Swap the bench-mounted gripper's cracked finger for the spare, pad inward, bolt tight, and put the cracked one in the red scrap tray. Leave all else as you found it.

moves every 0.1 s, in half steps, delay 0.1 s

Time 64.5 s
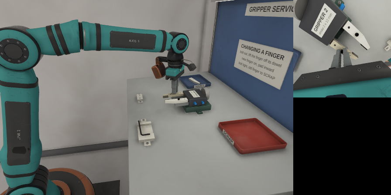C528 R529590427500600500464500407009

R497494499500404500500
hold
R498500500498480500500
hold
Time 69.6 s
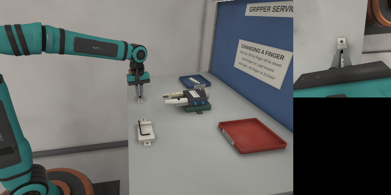C528 R485602443500600500403500475011

hold
R498500499
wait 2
R498488499
R501476498501502498500
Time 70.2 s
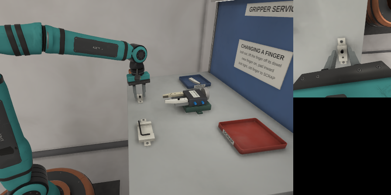C528 R485602443500600500403500475036

R510462494502514494500
R521456489503528488500
R535454482507550479500
R548456475509568473500
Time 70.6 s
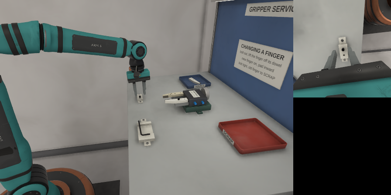C528 R487597443504600501401504483036

R560458470515582466500
R569460466521592463500
R575462465528596459500
R576466462534598460500
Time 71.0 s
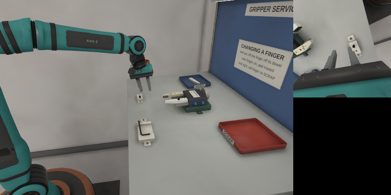C528 R496590438522597503406520528036

R575470462541596461500
R576474463544594461500
R578478466550590463500
R578484466554586462500
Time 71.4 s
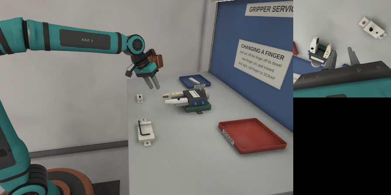C528 R509585432544589506440525576036

R572492469551574467500
R563500473547562472500
R551508482535544479500
R538516489524530486500
